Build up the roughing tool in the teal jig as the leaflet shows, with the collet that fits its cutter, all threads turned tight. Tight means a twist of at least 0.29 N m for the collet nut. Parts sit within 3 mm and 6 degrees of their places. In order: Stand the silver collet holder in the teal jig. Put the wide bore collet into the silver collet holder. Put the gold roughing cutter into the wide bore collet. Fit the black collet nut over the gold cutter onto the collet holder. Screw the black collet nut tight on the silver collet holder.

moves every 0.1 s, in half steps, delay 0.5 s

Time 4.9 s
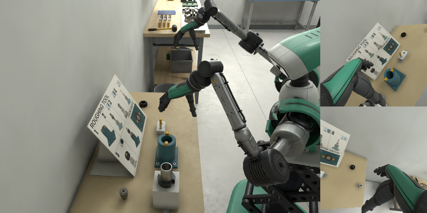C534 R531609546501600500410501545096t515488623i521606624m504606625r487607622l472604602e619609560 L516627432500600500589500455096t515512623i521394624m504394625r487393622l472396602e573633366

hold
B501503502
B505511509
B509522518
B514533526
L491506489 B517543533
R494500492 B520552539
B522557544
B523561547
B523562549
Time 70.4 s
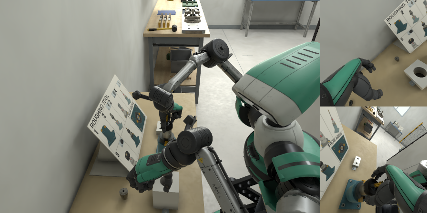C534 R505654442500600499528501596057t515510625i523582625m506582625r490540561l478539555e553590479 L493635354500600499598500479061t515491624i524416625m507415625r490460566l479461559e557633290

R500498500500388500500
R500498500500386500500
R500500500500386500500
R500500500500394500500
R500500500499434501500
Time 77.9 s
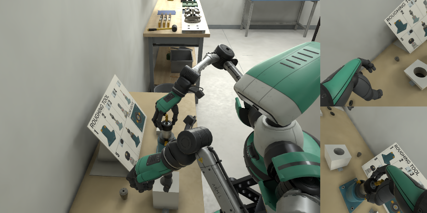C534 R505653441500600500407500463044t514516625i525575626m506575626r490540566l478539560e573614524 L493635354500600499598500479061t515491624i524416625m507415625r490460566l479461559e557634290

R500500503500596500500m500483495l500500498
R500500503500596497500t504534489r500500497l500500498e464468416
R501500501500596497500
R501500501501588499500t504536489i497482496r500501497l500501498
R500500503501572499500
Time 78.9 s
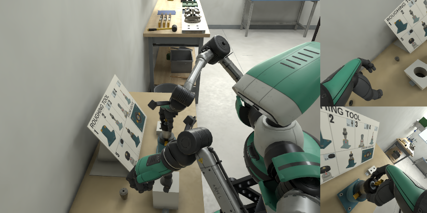C534 R505653442500600500474500597042t514517625i524574625m506573625r491540558l479540553e556592490 L493635354500600499598500479061t515491624i524416625m507415625r490460566l479461559e557633290

R502502504499556499500
R502502504499554499500e488508483
R502502504499554499500
R502502504499556499500
R502502504499556499500
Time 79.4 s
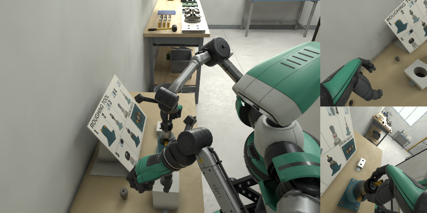C534 R505653442499600500525500597042t514517625i524574625m506573625r490541557l478541551e554590480 L493635354500600500598500479061t515491624i524416625m507415625r490460566l479461559e557633290

R502502504499556499500e493506499
R503500503499558499500t511537489r500501500
R503500503497558500500
R502500504497558500500t515537489
R500500506499550499500
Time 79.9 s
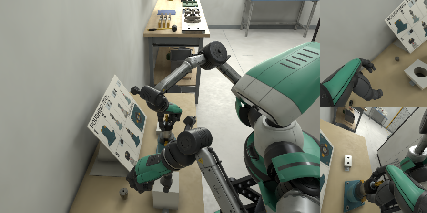C534 R505653442500600501569500573042t511516624i524573625m507573625r490542556l478542551e550593476 L493635354500600500598500479061t515491624i524416625m507415625r490460566l479461559e557634290

R500500506500536500500t519537489
R500500503499484501500
Rt521536489i497483496
hold
hold
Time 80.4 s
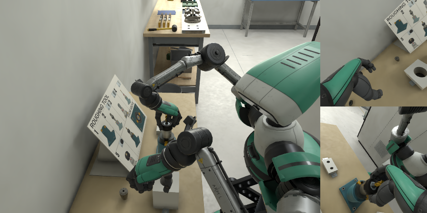C534 R505653441500600501595500531040t506517624i525572625m507573625r490543556l478542551e549595477 L493635354500600500598500479061t515491624i524416625m507415625r490460566l479461559e557633290

hold
R499500507t509519496i498490498m499493498
R499498507t501500500i500499500m500499500
R499496507t500499500i500501500m500501500
R499492507500500500500t501499500i500502500m501502500
R499476504500490500500t502500500i500503500m500502500e519474474
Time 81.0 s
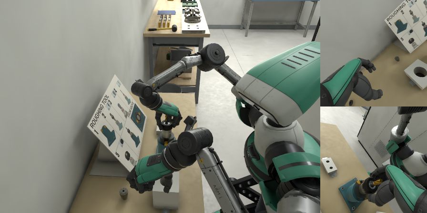C534 R505653441500600500594500535040t512518624i525574626m507571625r490543556l478542551e548595477 L493635354500600500598500479061t515491624i524416625m507415625r490460566l479461559e557633290

R500458500500478500500t501500500i500503500m500502500e540448438
R503442497500468500500t502495500i500507500m500508500r500499502l500498503e559434409
R506446497499470501500t502491500i500512500m500513500r500498506l500499503e553450424
R503470500499482501500t503493500i499509500r500499505l501498506e530476462
R500494503r500499503l500500504
Rr500500502l500500503
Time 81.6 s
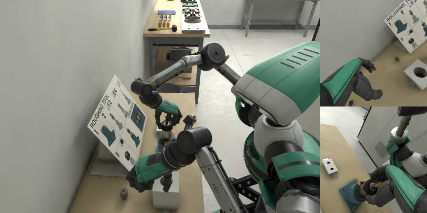C534 R505651442500600501593499537047t511513624i524576626m507575625r490543556l478542551e550593475 L493635354500600499598500479061t515491624i524416625m507415625r490460566l479461559e557633290

Rr500500502l500500502
Rr500500502
Rt500501500r500500502
R501498499r500500502l501500501
R501498499
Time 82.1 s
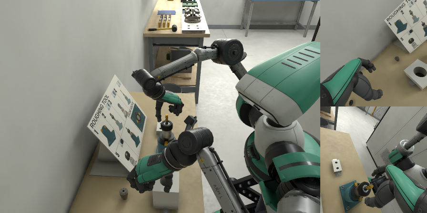C534 R505641442499600500584501554067t514506624i524588626m507587625r490541561l478540556e559583461 L493635354500600500598500479061t515491624i524416625m507415625r490460566l479461559e557633290

Rr500499501l500499501
Rr500499501l500499501
hold
hold
R501500501500462500500e498500523
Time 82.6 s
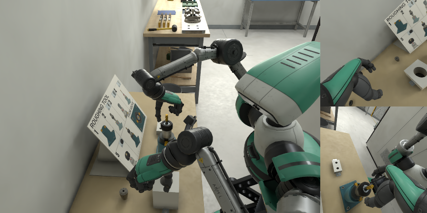C534 R505641442500600500584501554067t515506624i524588626m507588625r490541565l479540559e559583461 L493635354500600499598500479061t515491624i524416625m507415625r490460566l479461559e557633290

R501500501500422500500e494504552
R500498500501402501500e493510571
R500494500501404501500e493514571
R500478500501430501500
R500462503501460501500
R496452516501472501500
R489452531500468500500e525488526
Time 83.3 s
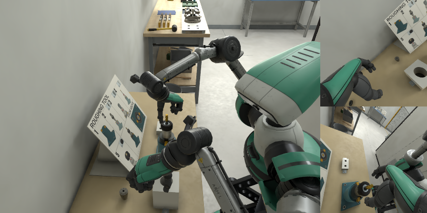C534 R506641442500600499559500580066t515506624i524588626m507588625r490540566l479539560e559583466 L493635354500600500598500479061t515491624i524416625m507415625r490460566l479461559e557633290

R481466551500464500500
R476482566500464500500
R473494571501466501500
R473500571501466501500
R475504573501464501500
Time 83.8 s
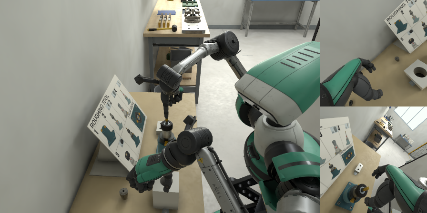C534 R505633444500600500512500599066t515506624i524588626m507588625r490540566l479539560e561583477 L493635354500600500598500479061t515491624i524416625m507415625r490460566l479461559e557633290

R476504571501464501500
R478506573501464501500
R478508573501464501500e519542570
R478510573501464501500e513556573
R480512570500466500500e516556565
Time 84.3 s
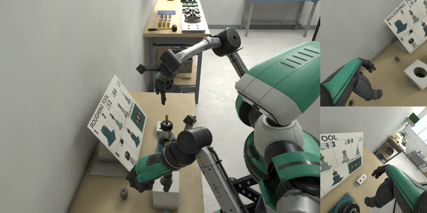C534 R498630461500600499479500598066t515506624i524588626m507588625r490540566l479539560e567585492 L493635354500600500598500479061t515491624i524416625m507415625r490460566l479461559e557633290

R484508557500474500500e518542548
R490504540501482501500e511532532
R495502520501490501500
R499502504
hold
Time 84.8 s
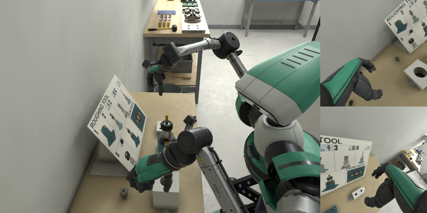C534 R493633480500600500448500585066t515506624i524588626m507588625r490540566l479539560e572595510 L493635354500600500598500479061t515491624i524416625m507415625r490460566l479461559e557633290

hold
hold
hold
hold
R499498501
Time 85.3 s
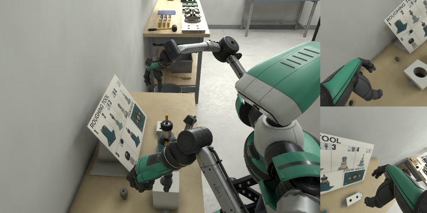C534 R491634487500600500438500578066t515506624i524588626m507588625r490540566l479539560e575602518 L493635354500600499598500479061t515491624i524416625m507415625r490460566l479461559e557633290

hold
hold
hold
hold
hold
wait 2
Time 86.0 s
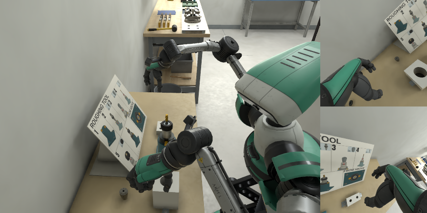C534 R490634487500600500438500578066t515506624i524588626m507588625r490540566l479539560e575602518 L493635354500600499598500479061t515491624i524416625m507415625r490460566l479461559e557633290

hold
hold
hold
hold
hold
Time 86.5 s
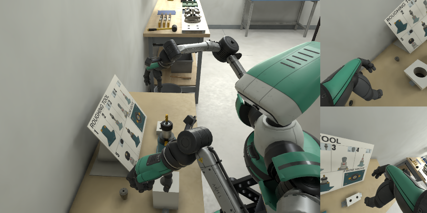C534 R490634487500600500438500578066t515506624i524588626m507588625r490540566l479539560e574602518 L493635354500600499598500479061t515491624i524416625m507415625r490460566l479461559e557633290

hold
hold
hold
hold
hold
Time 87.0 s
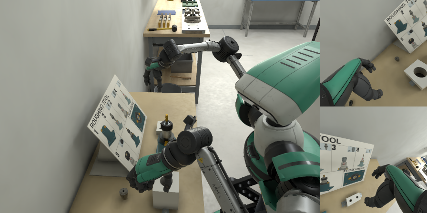C534 R490634487500600500438500578066t515506624i524588626m507588625r490540566l479539560e574602518 L493635354500600499598500479061t515491624i524416625m507415625r490460566l479461559e557633290

done
